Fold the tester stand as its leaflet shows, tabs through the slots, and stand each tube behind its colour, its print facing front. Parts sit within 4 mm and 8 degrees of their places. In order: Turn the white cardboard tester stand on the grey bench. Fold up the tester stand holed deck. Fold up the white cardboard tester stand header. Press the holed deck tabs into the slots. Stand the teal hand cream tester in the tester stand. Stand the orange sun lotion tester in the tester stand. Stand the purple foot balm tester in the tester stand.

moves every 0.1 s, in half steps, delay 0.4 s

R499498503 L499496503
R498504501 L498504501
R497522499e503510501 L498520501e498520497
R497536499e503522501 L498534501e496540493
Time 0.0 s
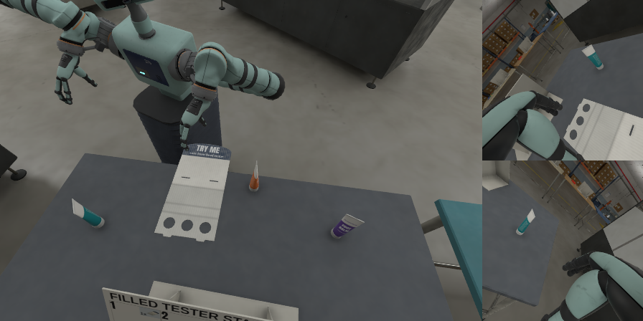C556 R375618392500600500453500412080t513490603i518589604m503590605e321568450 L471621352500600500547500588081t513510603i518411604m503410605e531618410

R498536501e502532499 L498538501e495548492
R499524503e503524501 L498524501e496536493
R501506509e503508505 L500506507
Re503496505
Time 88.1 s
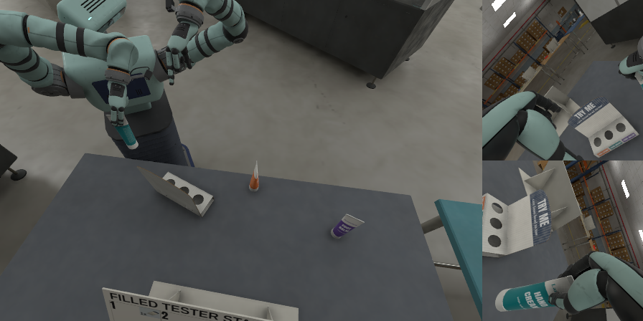C556 R412624368468593483514487402004t513531605i517547605m504548605e349565386 L464587375496599486529514595061t513511603i513411604m505464562e497592455

hold
hold
hold
hold
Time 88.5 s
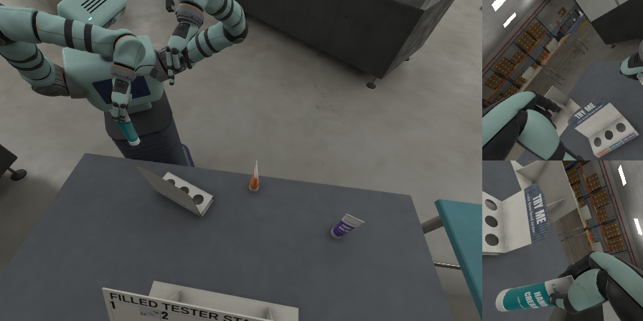C556 R413623370467593486506487401004t513531605i517547605m504548605e354565390 L464587375496599486529514595061t513511603i513411604m505464562e497592455

R496496500
hold
hold
hold
B501502499
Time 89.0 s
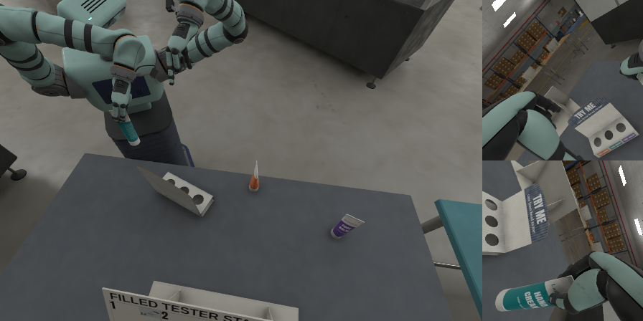C556 R413623370467593486506487401004t513531605i517547605m504548605e354565390 L464587375496599486529514595061t513511603i513411604m505464562e497592455

B502508494
B504517488
B506525482
R507498503 B509534476
B511542470
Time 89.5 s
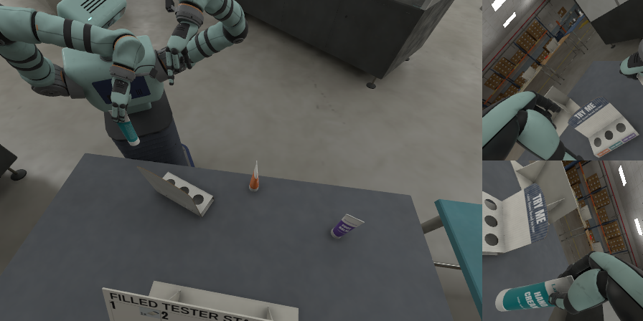C556 R413623369467593486506487401004t513531605i517547605m504548605e354565390 L464586375496599486529514595061t513511603i513411604m505464562e498592454

B513548465
B515553461
B517558458
B518562455
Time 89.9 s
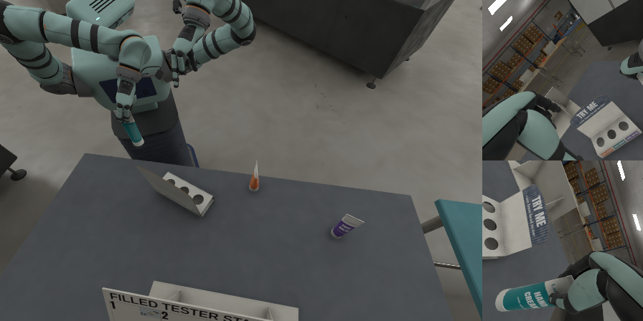C556 R416623369466593488502487401004t513531605i517547605m504548605e361565392 L468586373496599486533514593061t513511603i513411604m505464562e508592449

B518565453
B519566453
B519566453
B518564453
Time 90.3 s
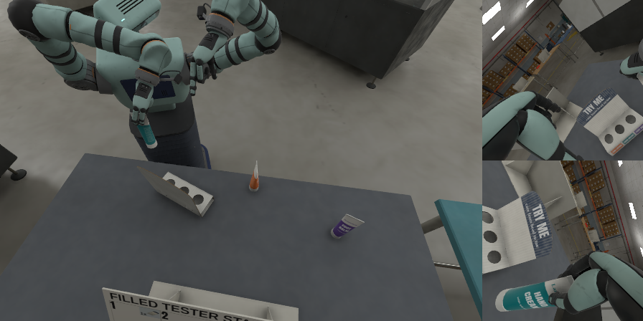C556 R430623367465593492489487401004t513531605i517547605m504548605e376565396 L482586364494599487545514588061t513511603i513411604m505464562e529592436

B517561455
B517558458
B515553462
B513547466
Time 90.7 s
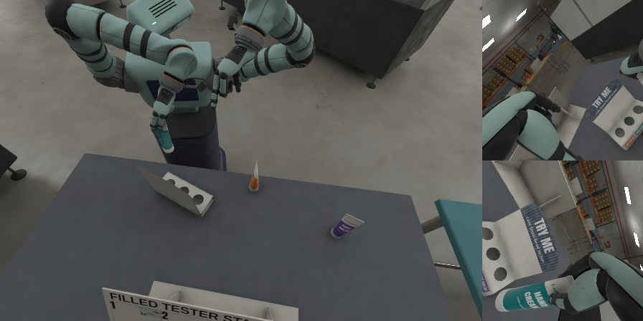C556 R444623362464593496477487404004t513531605i517547605m504548605e396565399 L495586353492599488555515582061t513511603i513411604m505464562e553592416

B511541470
B509533476
B506525482
B504516488
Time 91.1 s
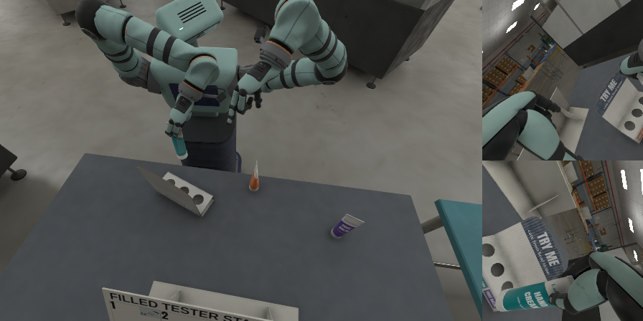C556 R458623355464593502462487408004t513531605i517547605m504548605e413565399 L507587338490599489567514573061t513511603i513411604m505464562e571592395

B502507495
hold
hold
hold
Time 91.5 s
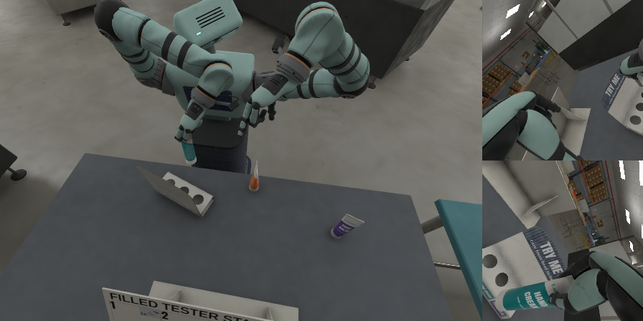C556 R465623351464593505456487411004t513531605i517547605m504548605e423565398 L513587330489599490572514567061t513511603i513411604m505464562e580592382

hold
hold
hold
hold
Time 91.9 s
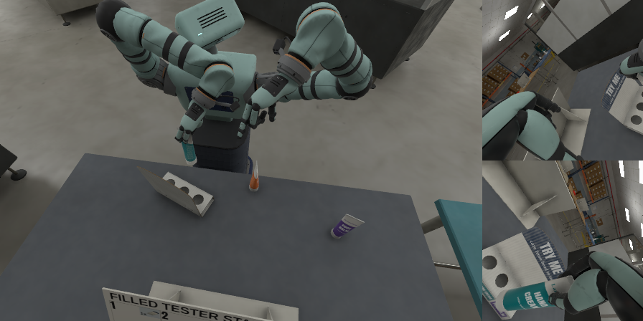C556 R465623350464593505455487412004t513531605i517547605m504548605e424565398 L512586329490599490573514567061t513511603i513411604m505464562e582592381

hold
hold
R498530504
R496564500
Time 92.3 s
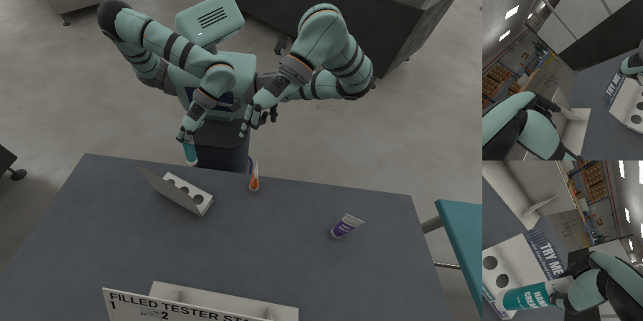C556 R466623350464593505455487412004t513531605i517547605m504548605e425565398 L513587329489599490573515567061t513511603i513411604m505464562e582592381

R488578484
R480574468i500491497m500495497
R469552451e479544447
R461526442
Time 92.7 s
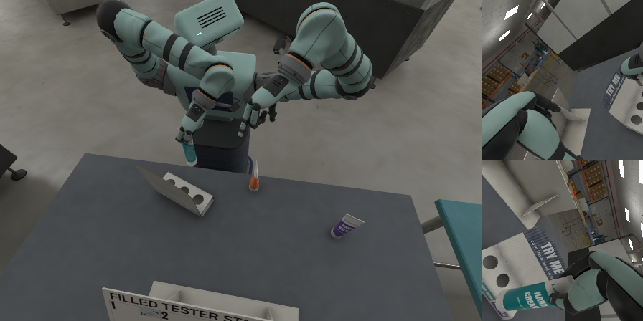C556 R465625351464593505455487412004t513531605i517547605m504548605e425566397 L513586330490599490573514567061t513511603i513411604m505464562e582592381

R466514453
R478510469500500500500
R489504486
hold
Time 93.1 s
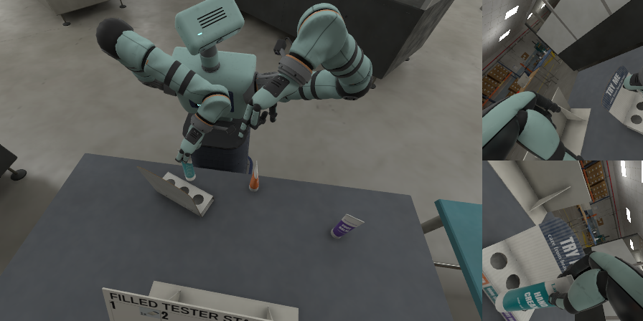C556 R463640345464593505455487412004t513531605i518547606m504547605e423573387 L513587329490599490573514567061t513511603i513411604m505464562e582592381

hold
hold
R501502497499500498500
R503506493498500497500
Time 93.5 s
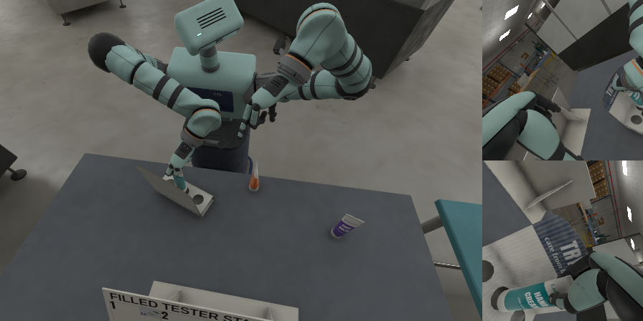C556 R456644335464593506454488412004t513531605i518547606m503548605e419577383 L513587329490599490573514567061t513511603i513411604m505464562e582592381

hold
hold
hold
R498498504
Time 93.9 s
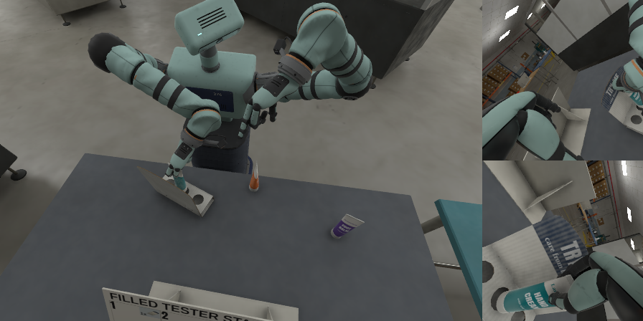C556 R457645335464593505454488412004t513531605i518547606m503548605e419578382 L513586329490599490573514567061t513511603i513411604m505464562e582592381

R498502504
R498506504
R498508504
R499514503
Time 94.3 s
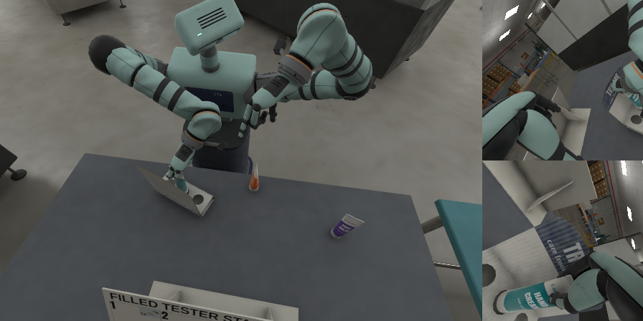C556 R457645334465594505454488412004t513531605i518547606m503548605e419578382 L513587329490599490573514567061t513511603i513411604m505464562e582592381

R499518503
R499522506
R500522507
R500520504
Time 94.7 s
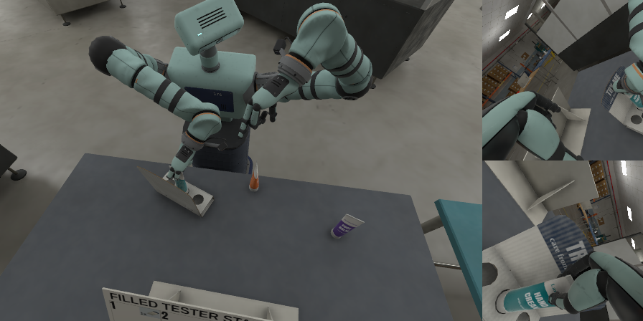C556 R457647334465594505454488412004t513531605i518547606m503548605e420579382 L513587329490599490573514567061t513511603i513411604m505464562e582592381

R499516503
hold
R498500504
hold
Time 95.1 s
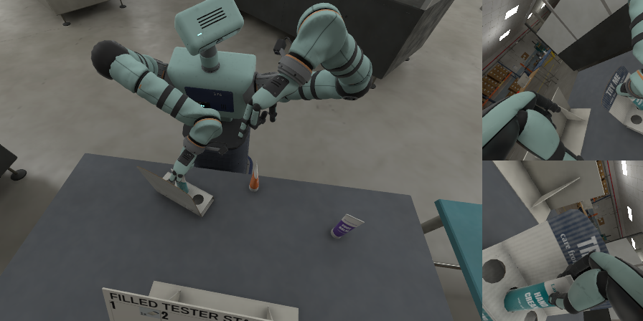C556 R457653335465594505454488412004t513531605i518547606m503548605e421581380 L513587329490599490573514567061t513511603i513411604m505464562e582592381

hold
hold
Li501500500m500500503
Li503499500m499497517
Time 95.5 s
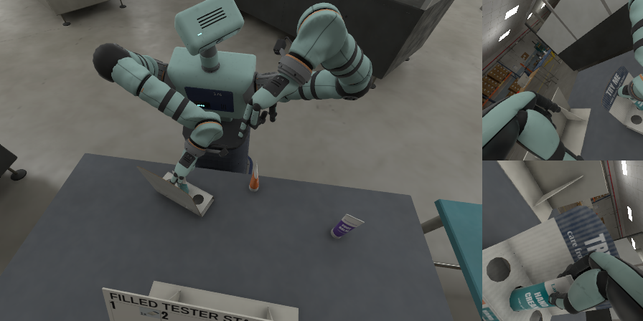C556 R457655335465594505454487412004t513531605i518547606m503548605e421582379 L513587329490599490573514567061t513511603i513411604m505464562e582592381

Li504499500m498479536
Li504499500m498459538
Lm499451526
Lm500464509
Ri499490496m500496498 Lm500481501
Lm500493499
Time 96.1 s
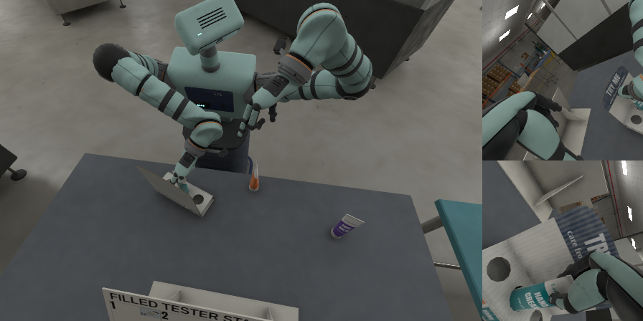C556 R457655335465594505454488412004t513531605i518547606m503548605e421582379 L513587329490599490573514567064t512511603i516411604m504456589e582592381

hold
Rt501510497i499493497m501497499
Rt500504499i500498499m500499500
Rt500499500i500501500m500501500
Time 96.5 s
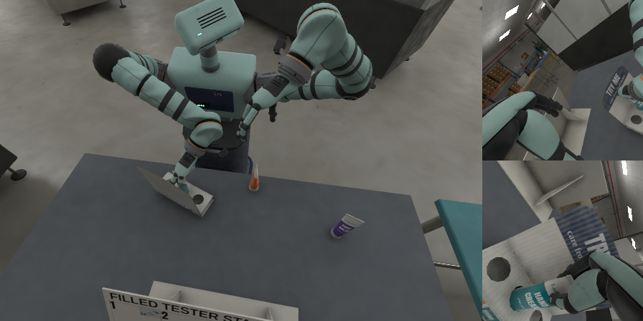C556 R457655335465594505454488412004t513531605i518547606m503548605e421582379 L513587329490599490573514567081t512511603i517411604m503412606e582592381

Rt500499500i500501500m500501500
Rt500498500i500502500m500502500
Rt500498500i500502500m500503500
Rt500494500i500507500m500506500
Ri500507500m500506500
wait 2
